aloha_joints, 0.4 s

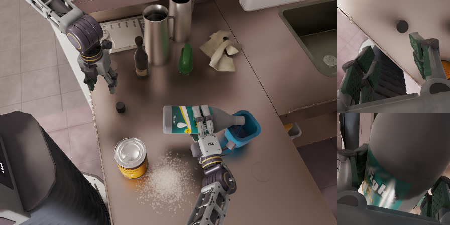R joints 92 49 -123 84 38 49 -39, 671 -125 143, 30 95 1, -9 4 -99, 76. L joints 126 44 -119 122 109 -74 119, 447 127 178, 1 0 -100, 76 -64 0, 60. Torso joints 373. Camera 364 -458 930, 25 43 -86, 87 -50 0
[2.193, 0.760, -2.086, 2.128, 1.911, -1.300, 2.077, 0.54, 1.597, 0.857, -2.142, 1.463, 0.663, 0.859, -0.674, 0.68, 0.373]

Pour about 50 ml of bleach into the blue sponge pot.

[2.195, 0.761, -2.084, 2.128, 1.913, -1.302, 2.076, 0.54, 1.598, 0.865, -2.132, 1.472, 0.623, 0.831, -0.803, 0.60, 0.372]
